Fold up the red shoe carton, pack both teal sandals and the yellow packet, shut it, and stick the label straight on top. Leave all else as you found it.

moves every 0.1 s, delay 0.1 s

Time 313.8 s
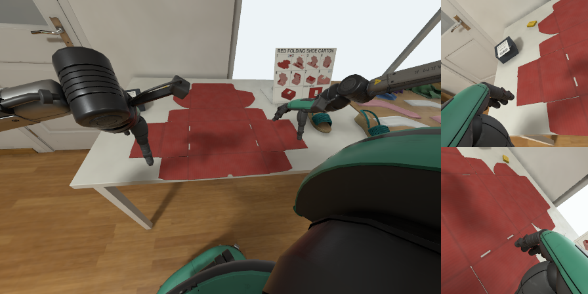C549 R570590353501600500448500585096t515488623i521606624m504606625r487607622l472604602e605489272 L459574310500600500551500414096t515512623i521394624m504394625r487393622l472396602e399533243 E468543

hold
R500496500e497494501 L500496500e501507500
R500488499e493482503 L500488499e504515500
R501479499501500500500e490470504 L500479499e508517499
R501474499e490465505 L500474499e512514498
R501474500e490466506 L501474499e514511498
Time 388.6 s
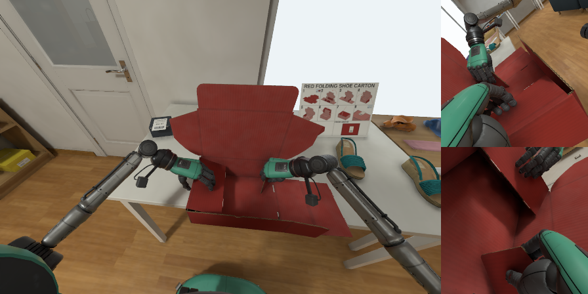C543 R549630334506595531404497527000t516544623i519558626m505552626r488547621l472548608e599594239 L482624322520598498402520510073t515497625i521409625m504409625r488409622l472407608e405592260 E507539

L499502500
L499501500
Lm500503500
Rt501529484r501498499 Lt500501499m500502500r500501500l500504501
L503504499500500503500t500497499m500501500r500505500l500508501
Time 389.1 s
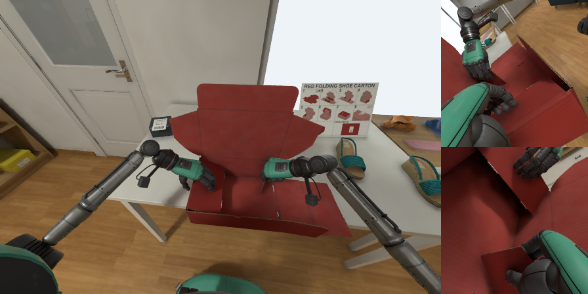C543 R549630334506595531404497527000t516544623i519558626m505552626r488547621l472548608e599594239 L481624322518598498402518510073t515497625i521409625m504409625r488409622l472407608e405592259 E507539

L507509498501499507500t500496500
L510512497501500510500t500494500r500505500l500506500
L510513496501500511500t500494500r500505500l500506500
L507511497501500510500t500495500m500500501r500499500l500506500
L502510498501500509500t500497500i500502500m500501500r499500500l500496500
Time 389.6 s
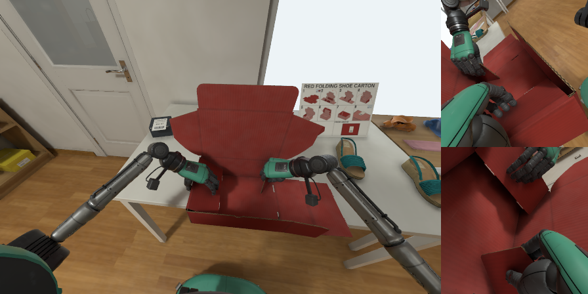C543 R549630334506595531404497527000t516544623i519558626m505552626r488547621l472548608e599594239 L484629321505600500401505510069t515493624i521409625m504409625r488415621l472419609e407593262 E507539

L500509500501500508500t501490500i500505500m500503500r500501500l500493500
L499509500501500507500
L499508500500500506500t501491500i500504500m500503500r500502500
L499507500500500504500r500503500
R499502500500500500500 L500506500500500503500t500494500
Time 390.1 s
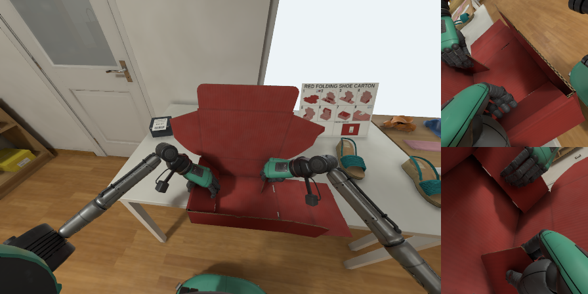C543 R550630334506595531404497527000t516544623i519558626m505552626r488547621l472548608e599594239 L484632321493600501401492510061t515488624i521412625m504412625r487416621l472413609e409592265 E507539

R499504499501500500500 L499506500500500503500
R499506498502500500500 L499507500m500501500
R500508498502500499500 L499507500499500503500i500502500
R499510498502500499500m500488493r500499499 L499506500
R499511498 L499506500500500503500t500497500
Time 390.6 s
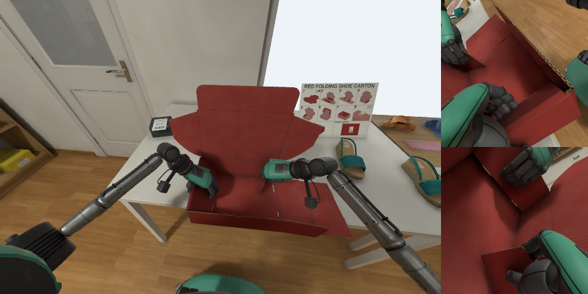C543 R549631334507594534404497527000t515544623i519558626m505552626r488547621l472548608e600595237 L483633321488599501401488510058t515486624i521414625m504413625r487417621l472413609e409592266 E507539

R500511498501499500500 L499506500500500503500t500499500
L499505500500500504500m500499500
Rt505529484r500497498 L498505500500500504500
L498504500500500503500
L498504501500500503500
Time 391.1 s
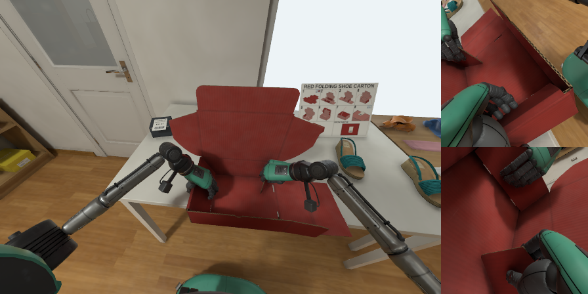C543 R549631334506593537404496527000t515544623i519558626m504552626r488547621l472548608e600595236 L481634321483599502402483509058t514486624i521414625m504412625r487417621l472413609e409592267 E507539

L498504501500500503500
L498504501500500503500
L497504500500500504500
L497503501500500505500
L497502501500500506500
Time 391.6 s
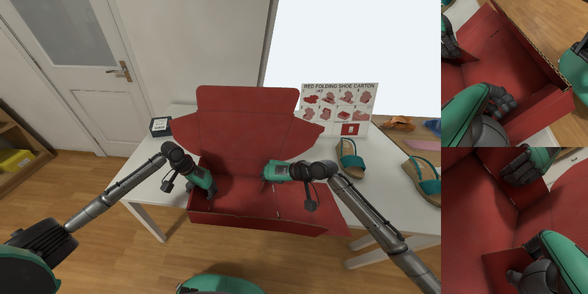C543 R549631334506593537404496527000t515544623i519558626m504552626r487547621l472548608e600595236 L480634322478597503403477509058t514486624i521414625m504412625r487417621l472413609e410591268 E507539

L498502501500500507500
L498501501500500507500t500495500i500504500m500504500r501503500l500502500
L498501501500500507500l500505500
L498501501501500506500i500504500m500504500
L498501501501500506500t500496500i500504500m500503500r500503500l500503500
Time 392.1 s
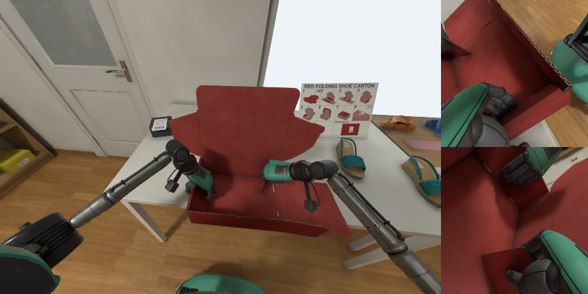C543 R549631334506593537404496527000t515544623i519558626m504552626r487547621l472548608e600595236 L479634322467594503406467509053t515483624i521416625m504415625r488419621l472417609e411591270 E507539

L498500501500500506500r500503500
L498500501500500505500
L498501501500500506500
R500510499 L497501501501500506500
L496501501501499507500
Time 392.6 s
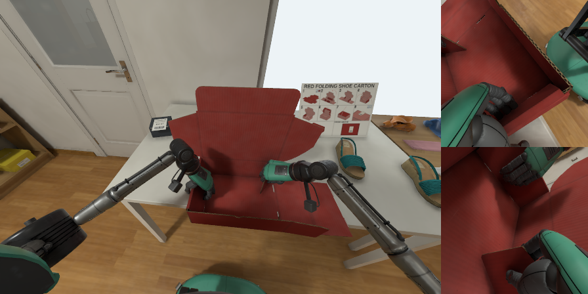C543 R549631334506593537404496527000t516544623i519558626m504552626r487547620l472548608e600595236 L478634322460591504409459509052t515482624i521415625m504415625r488418622l472419609e412590272 E507539

L495501501500499508500
L494502502500500508500
L493502502500500508500r500503500
L492502502500499509500
L493503502500499508500
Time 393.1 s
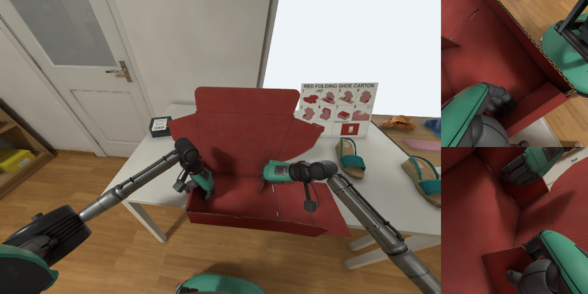C543 R549631334506593537404496526000t516545623i519558626m504552626r487547621l472548608e599595236 L476633322452588505413452509054t515482624i521413625m504412625r488416622l472419609e414590275 E507539

hold
Lr500503500
hold
hold
L493504501
L493504501500499504500
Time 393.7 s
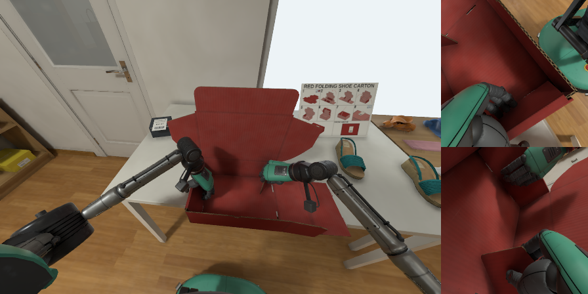C543 R549631334506593537404495526000t516545623i519558626m504552626r487547621l472548608e599595236 L476632322450586506414450509055t515482624i521412625m504411625r488415622l472419609e414590275 E507539

L492504501500499505500
L492505502
L491505502500499505500
L491505502500499505500
L490505502
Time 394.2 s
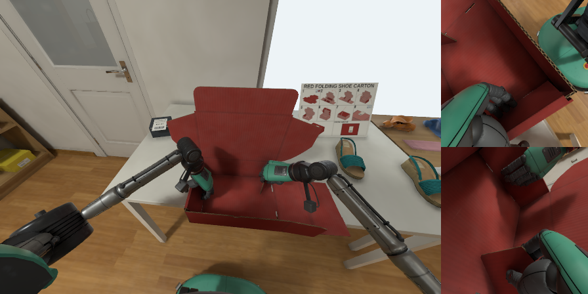C543 R548631334505593537404495526000t516545623i519558626m504553626r487548621l472548608e599595236 L475632322448585506415448508056t515482624i521412625m504411625r488415622l472419609e414589275 E507539

L491505502499499505500
hold
L492505501
hold
hold
L494505501499499500500
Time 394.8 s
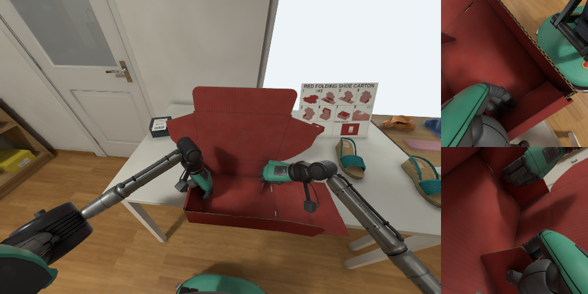C543 R548631334505593537403495526000t516545623i519558626m504553626r487548621l472548608e599595236 L475632322448585506415447508056t515482624i521412625m504410625r488415622l472419609e414589275 E507539

L495505501499500495500
L497505501498500491500
L498504501498500490500
L500504501498499490500t499499500r500503499
L501503501499500489500m501503500r500504499
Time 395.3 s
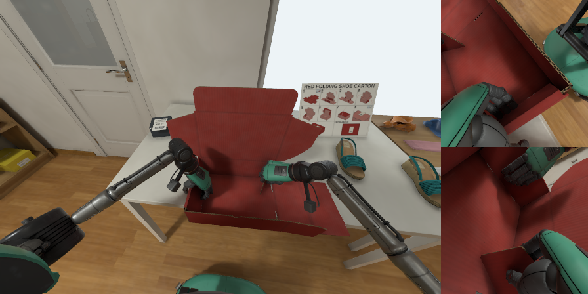C543 R549631334506593537404496526000t516545623i519558626m504553626r487548621l472548608e600595236 L476634322462592504408462509050t515480624i521416625m504415625r488418622l472419609e410590271 E507539

L503502501499500488500t499498500i500506500m501505500r500501500l500502500
L503502501499500488500t500497500i500506500r500501501l500503500
L502502501498500490500m500504500
L500503502499500492500t501497500i500504500m500503500r500501500l500502500
L500503502499500493500t501497500r500501500
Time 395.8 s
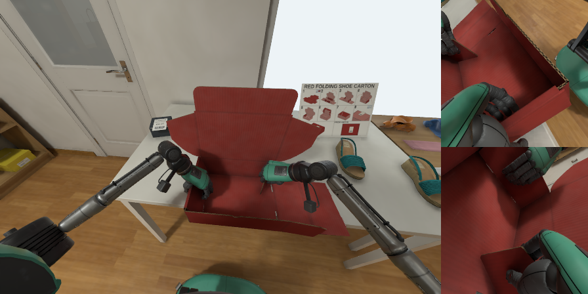C543 R549631334506593537404496526000t516545623i519558626m504553626r487548621l472548608e600595236 L477634322480598502403479509042t514478624i521421625m505420625r488420622l472421609e407590267 E507539

L500504501499500494500t501497500i500504500m500502500l500502500
L501504501499500494500t500496500i500505500m500503500r500501500l500502500
L500504502499500494500i500504500l500503500
hold
Lr500501500
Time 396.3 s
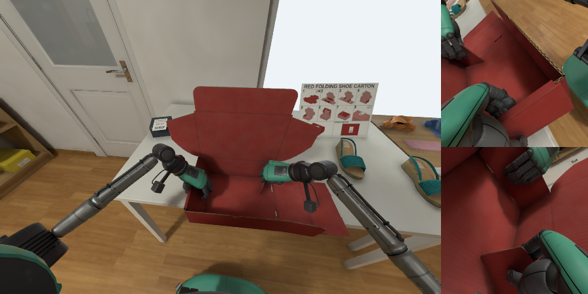C543 R549631334506593537404496526000t516545623i519558626m504553626r487548621l472548608e600595236 L478635322489599501401489510035t515474624i521424626m505423625r488421622l472425609e406591264 E507539

L501502501t500497499i500505499m499503499l500503500
L501502501500500500500
Lr500501500
L501502501500500501500m500501500
L501501501500500506500
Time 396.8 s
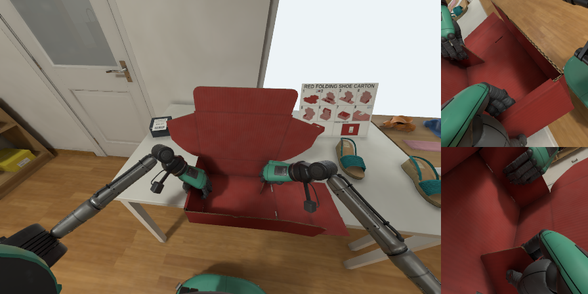C543 R549631334506593537404496526000t516545623i519558626m504553626r487548621l472548608e600595236 L478635322489599501401489510031t515472623i521426625m504426625r488422622l472428609e406591264 E507539

L501500501501500512500t500499500r500501500
L502499501502500516500
L502498501502500517500
L501499501501499514500r500501500
L499501501501499510500
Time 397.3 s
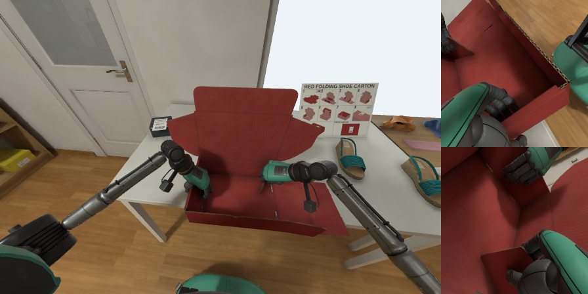C543 R549631334506593537404496526000t516545623i519558626m504553626r487548621l472548608e600595236 L477634322469595503405469509037t514474623i521423625m504422625r488423622l472428609e409590270 E507539

L498501502501500507500
L497502502500500507500
L497502502500500508500
L496502502500499509500i499508499m501507499r500501500
L495503502501499509500
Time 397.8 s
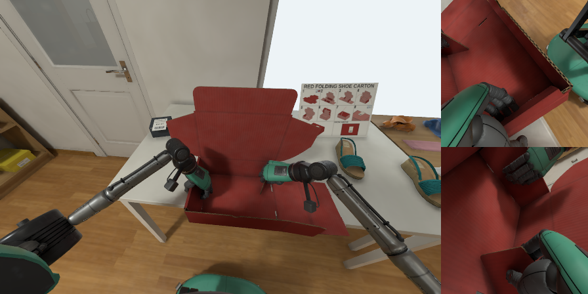C543 R548631334506593537404495526000t516545623i519558626m504553626r487548621l472548608e600595236 L476633322462592504408462509040t515475623i521420625m504419625r488422622l472428609e410589272 E507539

L493503502501499510500
L492503502500500510500r500501499
L492504502500499511500
L491504502500499511500
L490504502500499510500t499497500r500501500
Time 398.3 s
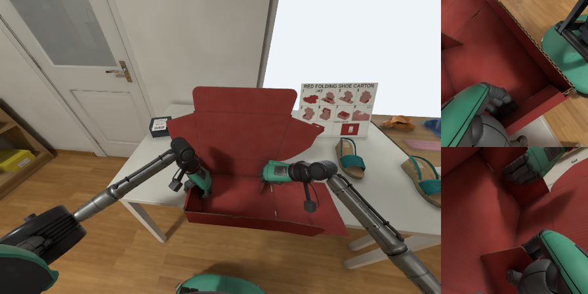C543 R548631334505593537403495526000t516545623i519558626m504553626r487548621l472548608e599595236 L475632322454588505412453508042t515475623i521419625m504417625r488421621l472428609e412589274 E507539

L491505502500499508500
hold
hold
hold
L492505502499500505500
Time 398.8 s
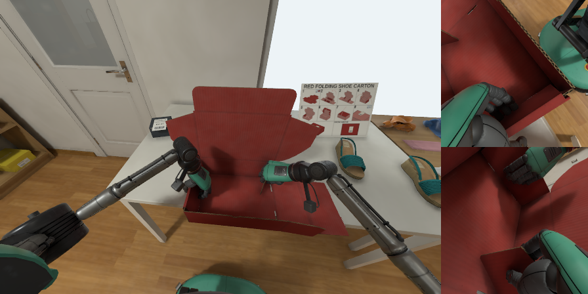C543 R548631334505593537403495526000t516545623i519558626m504553626r487549621l472548608e599595236 L474632322451587506413450508042t514475623i521419625m504417625r488421622l472428609e412589274 E507539

hold
L491505502500499506500
L491505502500499506500
L490505502t501497500r500501500
L490505501499500505500
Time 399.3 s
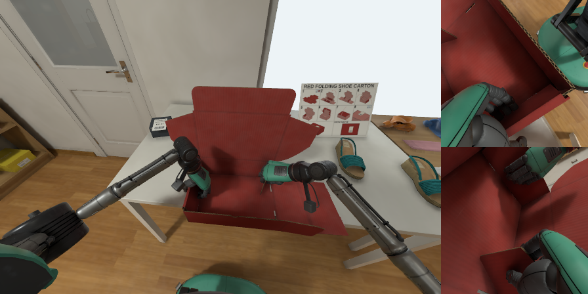C543 R548631334505593537403495526000t516545623i519558626m504553626r487549621l472548608e599595236 L473632323449586506415449508041t514475623i521419625m504417625r488421622l472428609e412588275 E507539

L490506501500499506500
L490506501t501497500
hold
hold
L493505501499500500500
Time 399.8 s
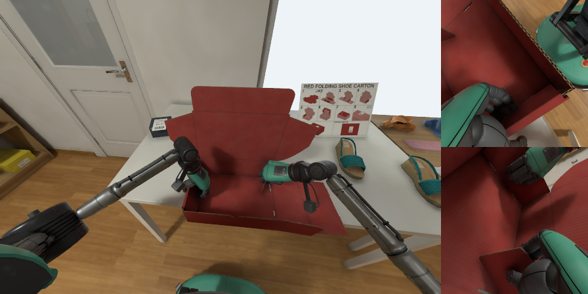C543 R548631334505593537403495525000t516545623i519558626m504553626r487550622l472548609e599595236 L473632323448585506415447508041t514475624i521419625m504418625r488421622l472428609e412588275 E507539

L495506501498500495500
L497505501498499492500
L499505501498499490500
L501504501499500490500
L503503502499500489500r500501500
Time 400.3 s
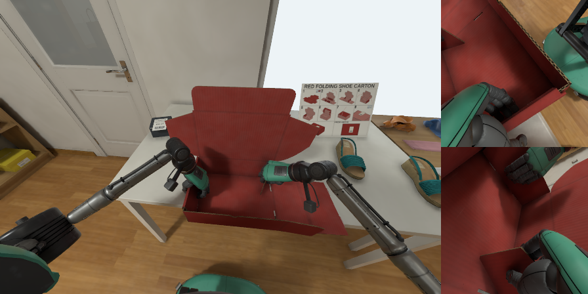C543 R548631334506593537403496526000t516545623i519558626m504553626r487549621l472548609e600595236 L474634322462592504408462509033t515473624i521425625m505424625r488421622l472428609e409589271 E507539

L504502501499500489500
L504503501498500488500t501498500m499501500
L504503501499500490500t501496499m499501500r500501500l500501500
L502503502499500492500
L501504501499500493500
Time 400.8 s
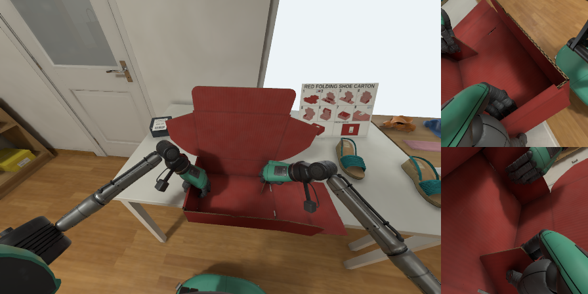C543 R549631334506593537403496526000t516545623i519558626m504553626r487549621l472548609e600595236 L476634322479598502403479509027t515470623i521429624m504428624r488423622l472428609e406589267 E507539

L501504502499500493500t500498500r500501500l501501500
hold
L502502501
Lr500501500
R501501501500500500500 L501500502
hold
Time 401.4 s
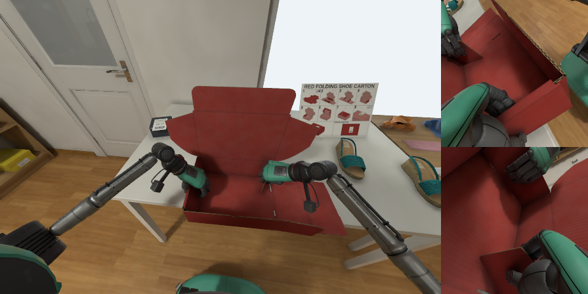C543 R548631333506593537403496525000t516545623i519558626m504553626r487549622l472548609e600595236 L476634322485599502402485509026t515470623i521429624m504428624r488424622l473429609e405590265 E507539

Li500501500m500501500r500501500l500501500
Lt500498499i500502500
Lt500496499i500503500m500502500r500501500
R501502501 L501501500t500495499i500504500r500501500
R502505501499501499500 L501502499500500498500t500494499m500502500
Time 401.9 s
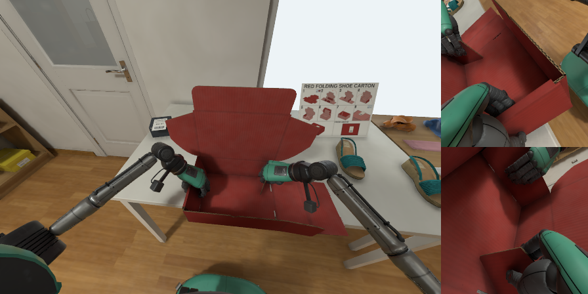C543 R548631333505593537403495525000t516545623i519558626m504553626r487549621l472548608e600595236 L476634322485599502402485509024t515469623i521430625m504429625r488425622l473430609e405589265 E507539

R504509501498502499500 L502504499499500496500t501493499i500504500m500502500r500502500l500501500
R505510500 Lt501491498i500505499m500503500
Lt501490497i500505499m500503500r500502500l500502500
Lt502488497i500506499m500503500r500502500l500502500
L502502500500500500500t502487496m500503499
Lt502486496i500506499m500503499r500502500
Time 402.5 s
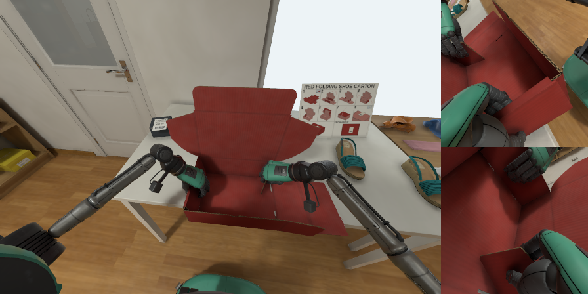C543 R549631334506593536404496527000t516545623i519558626m504553626r487549621l472548609e600595236 L476635322489599501401489509020t515468623i520433625m504432625r488428622l473432609e405590264 E507539

Lt502484495i500507498m500504499r500502500l500501500
L502501500500500506500t503483494i500508498r500503499
L503500500500500512500t503482494i500509498l500501500
L503499500501500516500t503481494m500505499r500502500
L502499500501500517500t503481493i500512497m501506498
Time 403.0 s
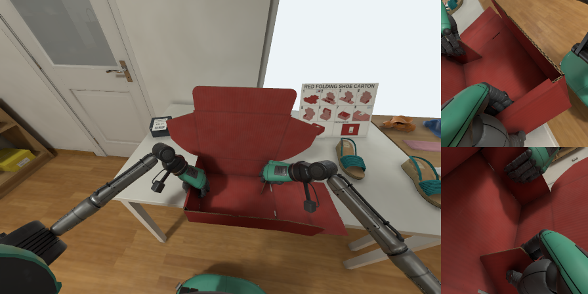C543 R549631334506593536404496527000t515545623i519558626m504553626r487549621l472548609e600595236 L476635322481598502402481509019t515466623i521432625m504431625r488431621l472433609e407589267 E507539

L501500501501500515500i500513496m501508497r500502500
L500501501501500511500i500515496m500509497r500504499
L499501501501500509500
L499501501500499509500t501487495m500510497r500504499
L499501501500499510500t501488496i499515495
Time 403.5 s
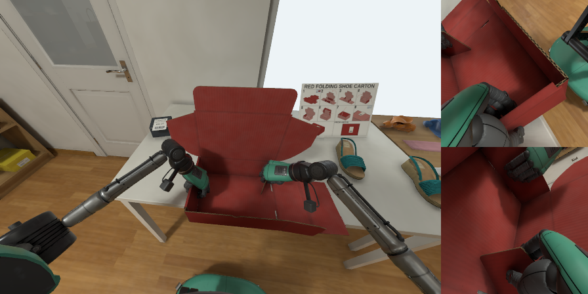C543 R549631334506593536404496527000t515545623i519558626m504553626r487549621l472548609e600595236 L475634322467594504406466510014t517460621i521431625m504431625r488432621l472434609e409589270 E507539

L498501501501499510500
L498501501501500510500
L498501501501500510500t500492498i499515496r500504499
L497501501501499511500
L496501502501499511500
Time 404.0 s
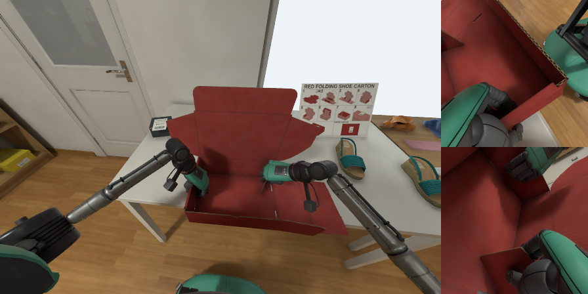C543 R549631334506593536404496527000t515545623i519558626m504553626r487549621l472548609e600595236 L474634322459591505409459509011t516457620i521432625m504431625r487433621l472434609e410588272 E507539

L495502502501499512500
L494502502501499512500i500517495m500512496
Lt501491497i500519494
L494503502t501489496
hold
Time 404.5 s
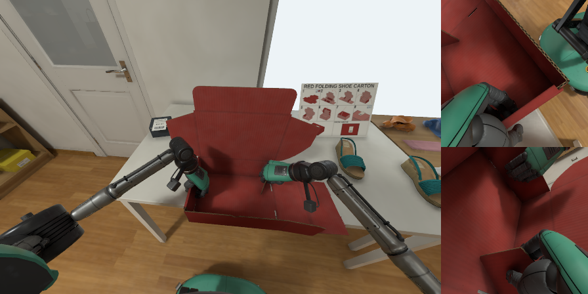C543 R549631334506593536404496527000t515545623i519558626m504553626r487549621l472548609e600595236 L473633323454589505412454509013t516457620i521430625m504428625r487431621l472434609e411588273 E507539

Li499521493m501515495
hold
L494503501500499506500t500494499i500517496m501512497
L495503501499499499500t499499501i500515496m500510497r501505499
L495502501499499493500t499502502i500513497m500509497
L496501501499499489500t499503502i500511498m500510497
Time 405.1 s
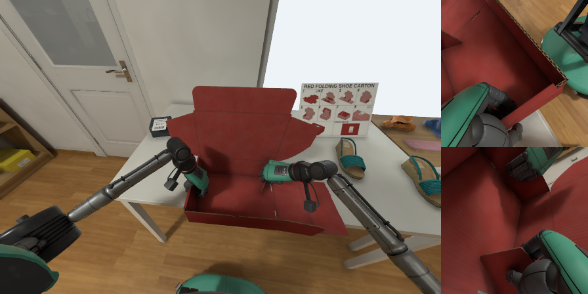C543 R549631334506593536404496527000t515545623i519558626m504553626r487549621l472548609e600595236 L473633322461592504408461510011t515457621i520432625m504431625r488433621l472434609e408588271 E507539

L496501501498499486500t500503501i500511497m501507497
L496502501498499484500i500509498m501505499
L496504501498499483500t501496499i500505499m500502500r499500500l500502500
L497505501498500483500t501496499
L497507501498500485500t501497499l500502500
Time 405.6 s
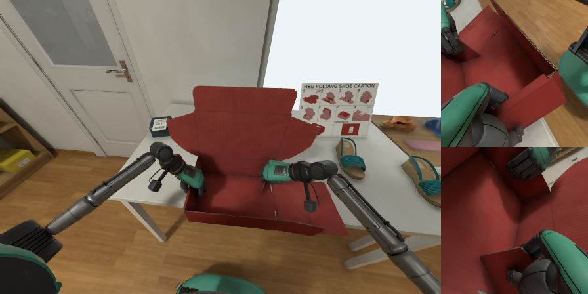C543 R549631334506593536404496527000t515545623i519558626m504553626r487549621l472548609e600595236 L474635322489599501401489510007t515458621i520436624m504435624r487435621l472435609e403589264 E507539

L498511501499500489500m500502500l500502500
L499514501
L500514501500500498500t500499500
L499516501
L498519500
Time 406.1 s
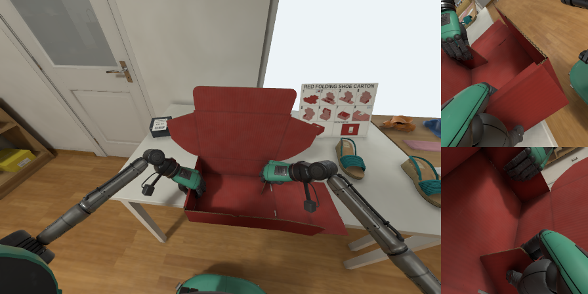C543 R549631334506593537404496527000t515545623i519557626m504553626r487549622l472548609e600595237 L474637323500600502400500510007t516460622i521438624m504437624r487435621l472437609e402590261 E507539

L498521500t500496499i500502500
L497520499
hold
Ll501501500
hold
Rt503524488i500483493m501490495r501496498l501500500 L497518499t500496499m500501500
R501509502t501509496i500493498m500496498r501498499 L498513499t500498500l500499500
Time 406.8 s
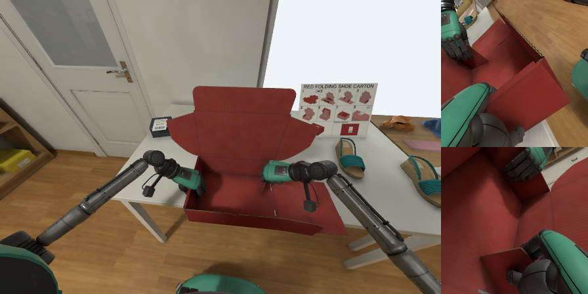C543 R549631334506593537404496527000t515545623i519558626m504554626r486550622l472548609e600595237 L474638324501600504400500510008t516461622i521439624m504437624r487435621l472438609e402590261 E507539

R501507502t500499500i500501500m500501500r500501500l500501500 L499505500t500501500i500499500m500499500
R501505502t500499500r500501500 L501493500t500501500m500498500r500498500l500498500
R501503501t500499500i500502500m500502500r500502500l499502500 L502478501t500502500i500498500m500497500r500497500l500497500
R501498501t500499500i500502500m500502500r500503500l500503500 L502460501t500502500i500497500m500497500r500497500l500496500
R501494499499500500500t500495500i500505499m500506499r500506500l499505500 L502447500t500507500i500494500m500494500r500495500l500493500
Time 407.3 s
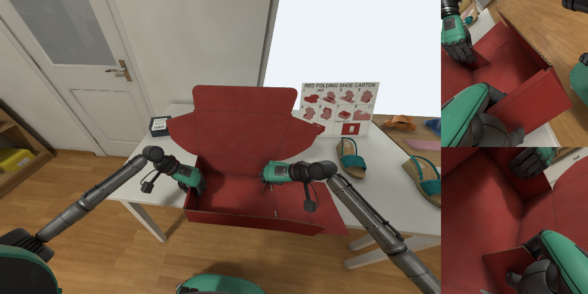C543 R549632333507593535404497527001t515542623i519560626m504556627r487552622l472550609e600595235 L475629322500600500400500510013t516464623i521437624m504435624r487432621l471435609e401588261 E507539

R502480496494501503500t500486501i501509499m500511499r500516501l499514501 L505444500t500518501i500488501m500489501r500490500l501488500
R503465493487502507500t500482501i501511500m500512499r501513500l500517501 L511448501499499500500t500523501i500483501m500484501r500487501l501486500
R504455492483503509500t500487501i502506500m500509500 L528464502499498499500m500487501r500488501l501487500
R505455490482504509500r501506499l500508500 L545482504499497499500m500493500r500494500l501492500
R516463485484502507500l501505500 L555494504500496499500m500498500
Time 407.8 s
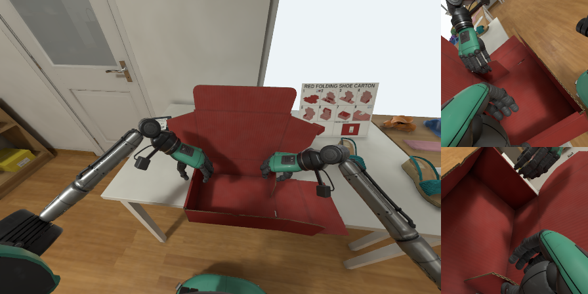C543 R550616329498599515406493532031t515524624i521570625m504570626r488567622l472569610e603591242 L485608323500600500400500507054t515487624i521419625m504418625r487417622l472417609e407586271 E507539

R529474479486501506500r500503500 L557498504500496499500
R542490474491499503500 L555505504500496498500t500501500l500499500
R548504472496497501500 L551515503500496498500
R551512471499496500500 L534532502
R552513472499496499500e515490467 L515548501
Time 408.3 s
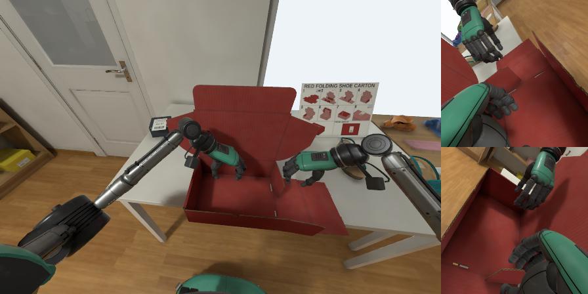C543 R570612316493600503405492531031t515523624i521570625m504570626r488570622l473572610e611585232 L510613325502600499400502501056t515488624i521418625m504417625r487417621l472415609e423591279 E507539

R551513472499496499500 L502558500
R551513472499496499500 L498558499
R551513471499497499500 L498552499501500500500
R550512472499497498500 L499543500
R534509481 L500532499
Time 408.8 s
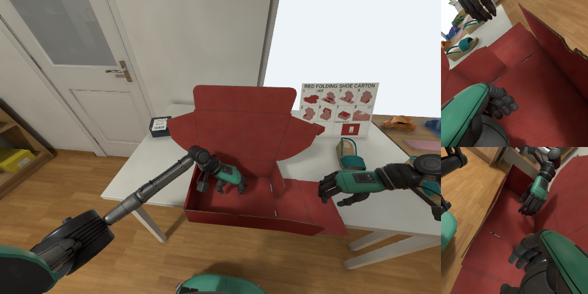C543 R596618302494600502403494525031t515523624i521570625m504570626r488570622l473572610e617579217 L511640325502600499400502501056t515488624i521418625m504417625r487417621l472415609e425596272 E507539

R515504492499498499500 L500523499
L499514500
L497514500t499498501
Lt499497501
Li500499500
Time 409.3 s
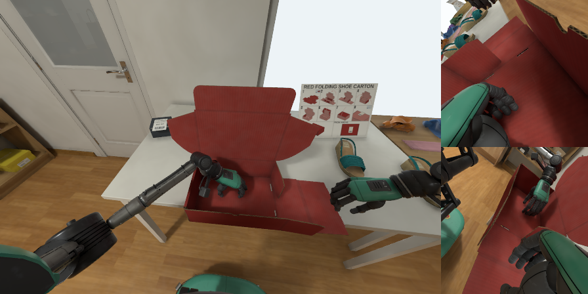C543 R599619301495600501403495523031t515523624i521570625m504570626r488570622l473572610e618578217 L512643326502600500400502501058t516491624i521418625m504418625r487417621l472415609e426597273 E507539

Lt498496501m500500501
hold
Li500499501
R499500504 Lt497495501
hold
L497515499
Lt498497500i500501500m500501500
